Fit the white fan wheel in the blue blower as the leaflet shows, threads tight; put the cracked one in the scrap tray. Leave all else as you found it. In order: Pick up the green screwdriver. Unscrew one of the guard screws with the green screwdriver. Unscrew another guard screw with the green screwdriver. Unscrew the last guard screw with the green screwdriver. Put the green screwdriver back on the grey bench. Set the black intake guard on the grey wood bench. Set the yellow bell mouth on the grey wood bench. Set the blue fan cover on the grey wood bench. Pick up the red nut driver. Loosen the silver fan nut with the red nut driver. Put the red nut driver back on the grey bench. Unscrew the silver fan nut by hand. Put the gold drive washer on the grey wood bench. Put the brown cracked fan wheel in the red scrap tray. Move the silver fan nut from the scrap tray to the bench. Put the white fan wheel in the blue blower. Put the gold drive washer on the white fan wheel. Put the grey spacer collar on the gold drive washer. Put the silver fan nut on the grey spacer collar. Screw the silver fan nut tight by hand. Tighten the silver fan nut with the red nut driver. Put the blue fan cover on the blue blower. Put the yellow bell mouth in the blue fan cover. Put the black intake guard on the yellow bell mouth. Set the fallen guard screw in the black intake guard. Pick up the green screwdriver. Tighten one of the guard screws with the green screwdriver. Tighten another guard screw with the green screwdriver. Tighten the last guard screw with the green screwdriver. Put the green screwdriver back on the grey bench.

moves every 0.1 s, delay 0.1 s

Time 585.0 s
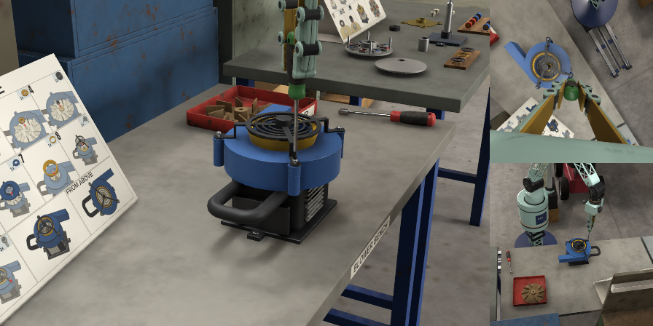C525 R519580505500600500531500405030e617431515

R500496500500468500500
R500500500500459500500
R500500500500458500500
R500500500500459500500
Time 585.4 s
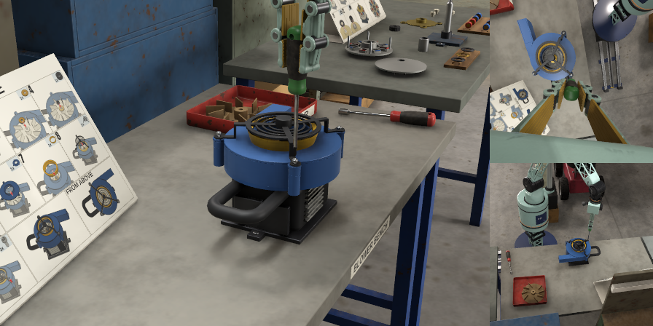C525 R520579505500600500571500429030e618431515

R500499500500459500500
R500500500500458500500
R501500501500458500500
R500500501500458500500
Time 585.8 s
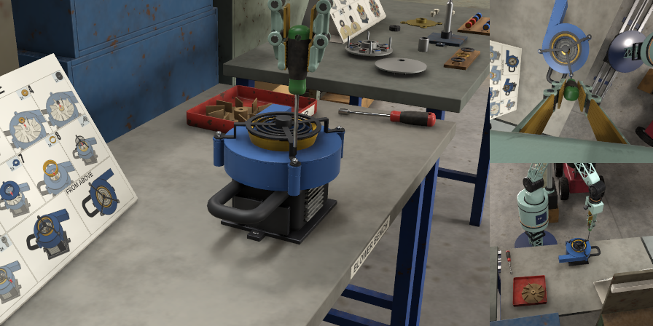C525 R520579505500600500598500482030e619431515

R500499500500458499500
R500499500500458499500
R500500500500459500500
R500500500500458500500
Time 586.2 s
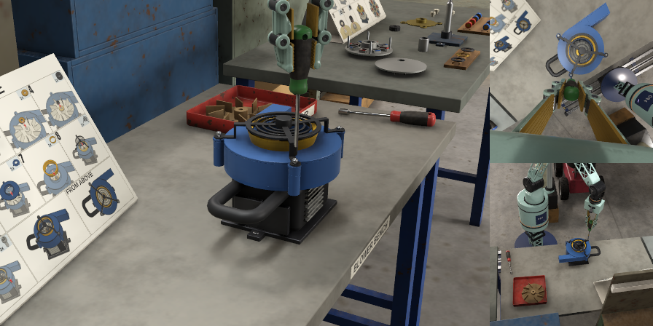C525 R520579505501600500591499542030e618431515

R500500500500458500500
R500500500500458500500
R500500501500458500500
R499500500500458500500
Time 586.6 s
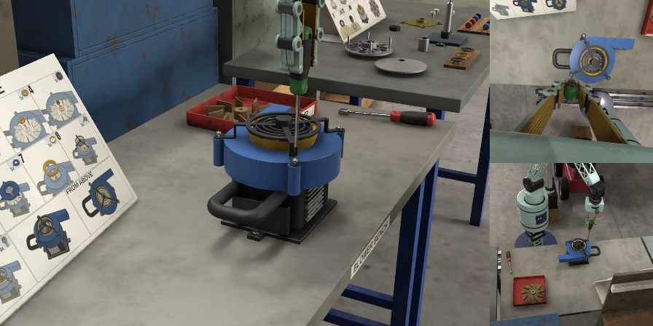C525 R520579505500600500550500587030e618431515

R499500500500458500500
R500500500500458500500
R500499500500458500500
R500499500500458500500
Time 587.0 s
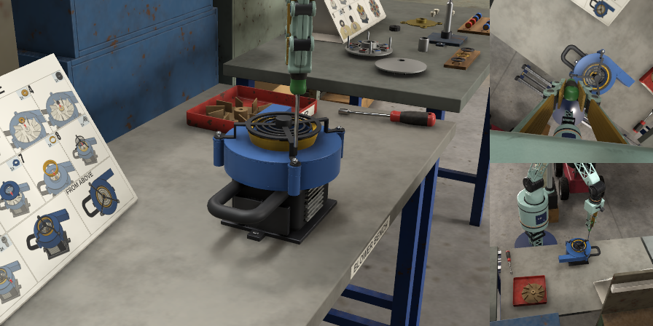C525 R519579505500600500491500600030e618431515

R500500500500458500500
R500500500500458500500
R500500500500458500500
R500500500500458500500
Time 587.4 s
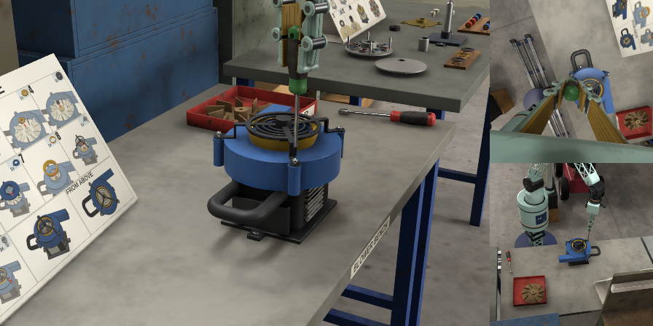C525 R519579505500600500435500576030e618431515

R500500500500458500500
R500500500500458500500
R500499499500458500500
R500500499500458500500
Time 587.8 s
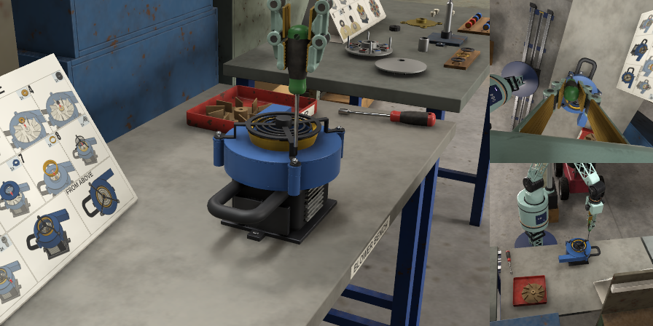C525 R519579505500600500403500524030e618431515

R500503500500458500500
R500507500500458500500
R500508500500466500500
R500505500500496500500
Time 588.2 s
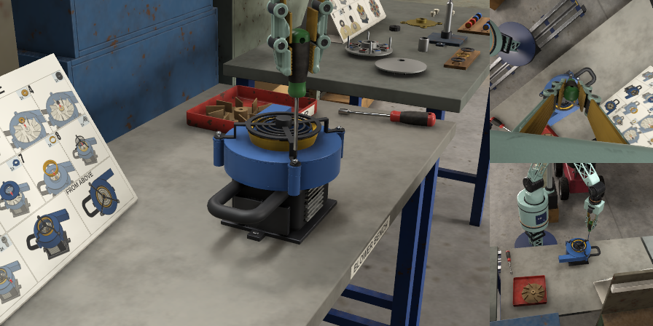C525 R519581505500600500406500465030e618431515

R500502500500526500500
R500502500500540500500
R500502500500543500500
R500502500500543500500
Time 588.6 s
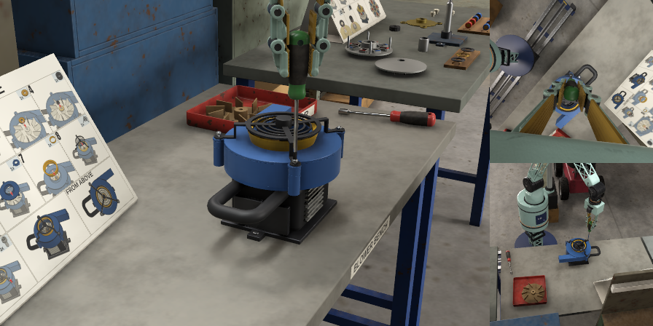C525 R519581505500600500400500497030e617431515

R500502501500544500500
R500502501500544500500
R500502501500543500500
R500502500500543500500
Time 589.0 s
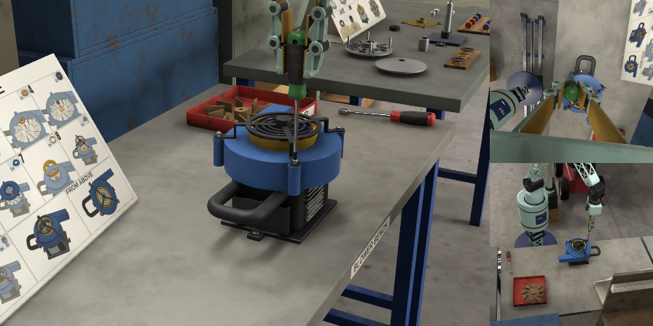C525 R519581505500600500417500556030e617431515

R500502500500543500500
R500503500500543500500
R500503500500543500500
R500503500500544500500
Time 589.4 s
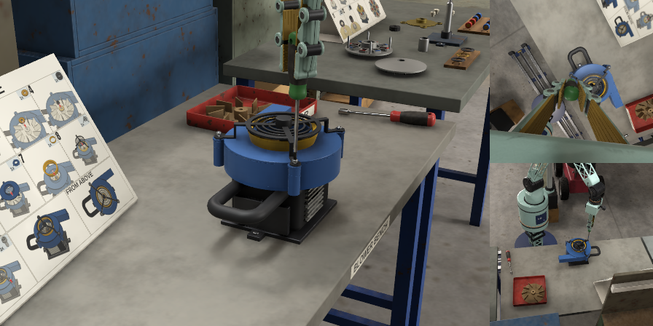C525 R519581505500600500464500593030e617431515

R500503500500544500500
R501503500500543500500
R500503500500543500500
R501503500500543500500
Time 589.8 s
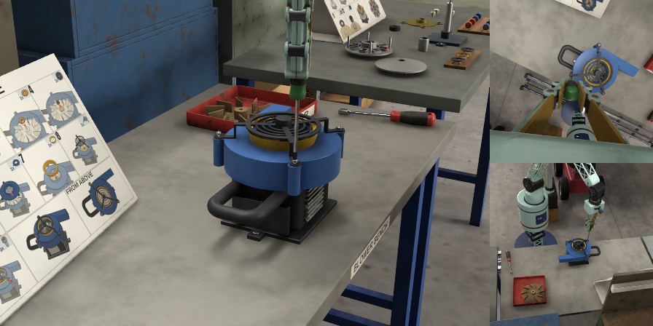C525 R519581505500600500525500597030e617431515

R500503500499543500500
R500503501499543500500
R500503500500543500500
R500503500500544500500
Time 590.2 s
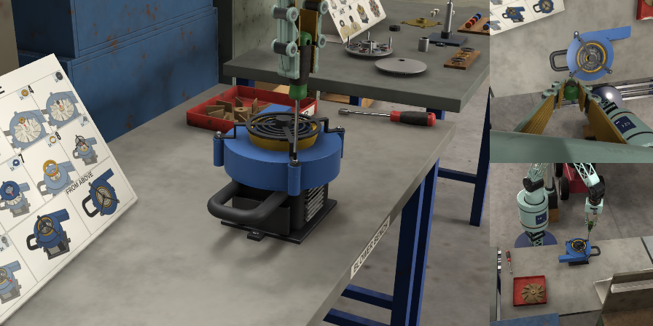C525 R519581505500600500576500565030e617431515

R500503499500544500500
R500503500499543500500
R500503500500543500500
R500503500500543500500
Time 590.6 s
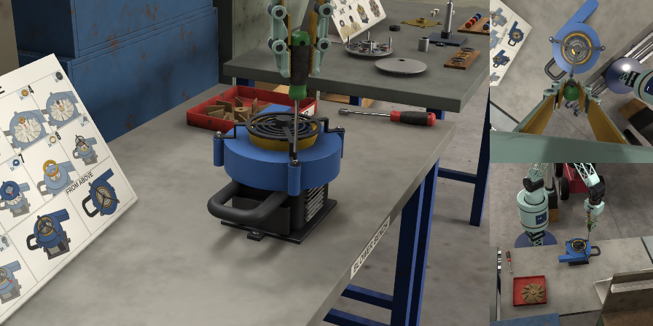C525 R519581505500600500600500509030e617431515

R500503499500544500500
R500503500500543500500
R500503500500543500500
R500503500500544500500
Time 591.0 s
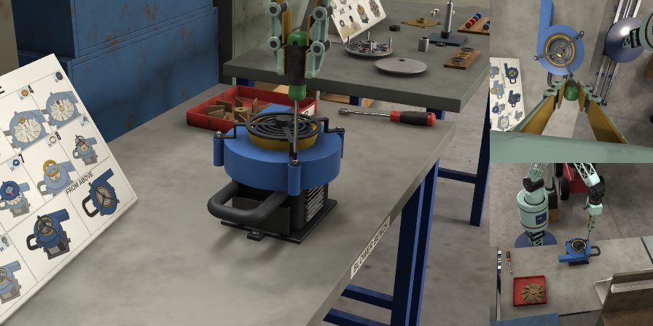C525 R519581505500600500587500450030e617431515

R500503500500544501500
R500503500500543501500
R500503500500538500500
R500503500500523500500
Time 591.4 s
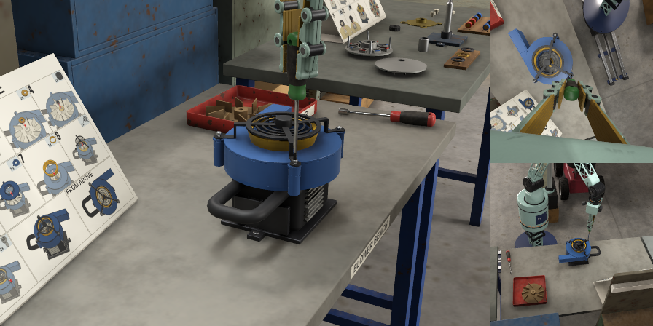C525 R520581505500600500542500409030e617431515

hold
hold
hold
R499497500
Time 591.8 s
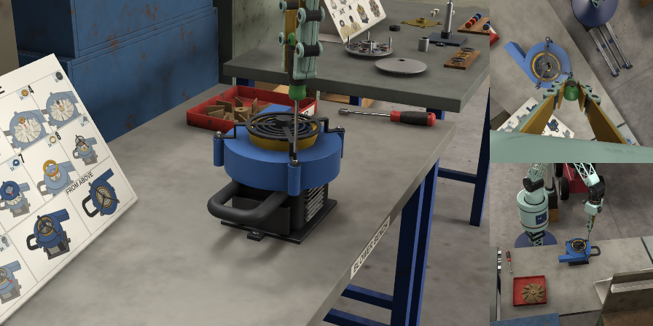C525 R520581505500600500531500405030e618431515

R500493500500498500500
R500493500500484500500
R500497500500468500500
R500500500500459500500
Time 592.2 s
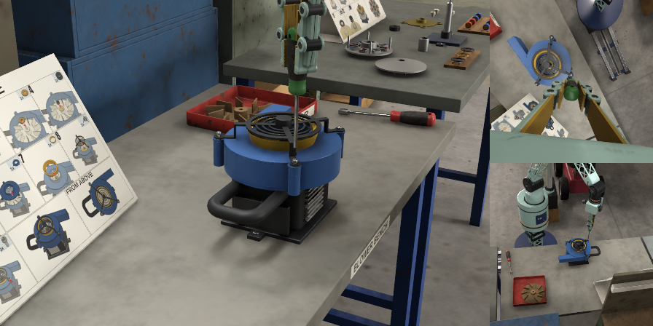C525 R519579505500600500545500411030e618431515

R501499500500458500500
R500499500500458500500
R500500500500458499500
R500500501500458499500
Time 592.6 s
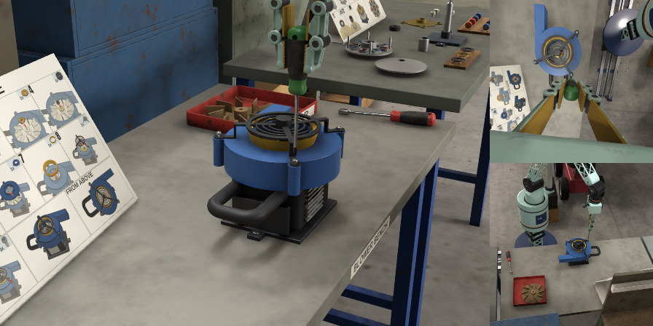C525 R520579505500600500588500453030e619431515

R500500501500458500500
R500499500500458500500
R500500500500459500500
R500500500500458500500
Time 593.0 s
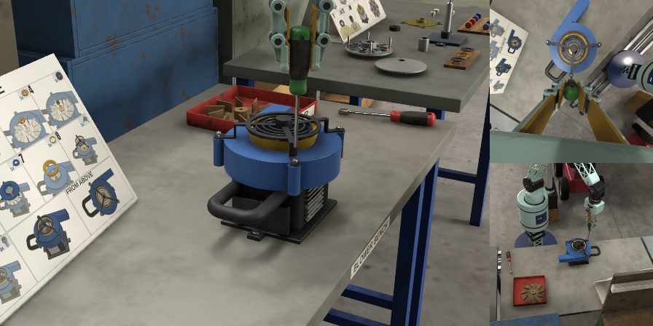C525 R520579505500600500599500513030e618431515

R500500500500458500500
R500500500500458500500
R500500500500458500500
R500500501500458500500
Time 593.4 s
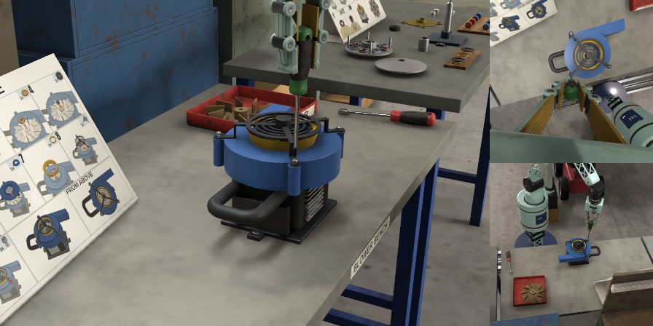C525 R520579505500600500574500567030e618431515

R500499501500458500500
R500499500500458500500
R500500500500458500500
R499500500500458500500
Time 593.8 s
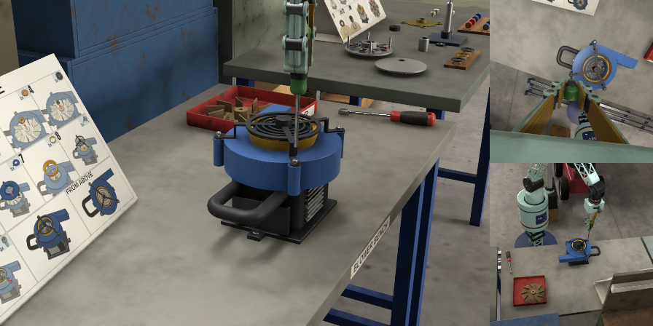C525 R520579505500600500522500598030e618431515

R499500500500458500500
R500500500500458500500
R500500500500458500500
R500500500500458500500
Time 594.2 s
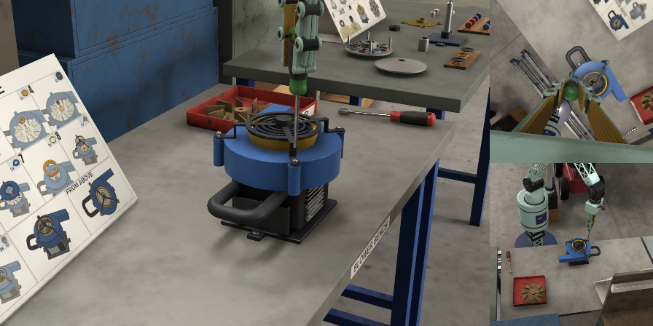C525 R519579505500600500461500592030e618431515

R500499499500458500500
R500500499500458500500
R500500500500458500500
R500500500500458500500
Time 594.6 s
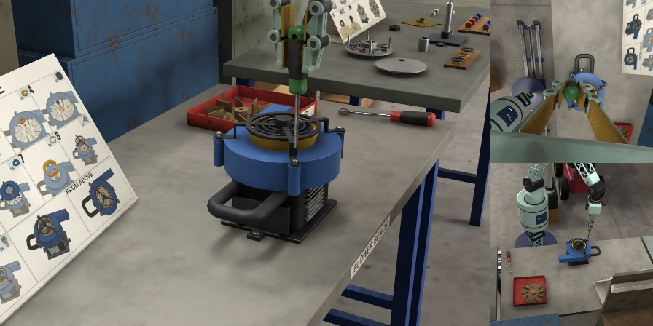C525 R519579505500600500415500553030e618431515

R500499500500458500500
R500500500500458500500
R500504500500458500500
R500507500500458500500
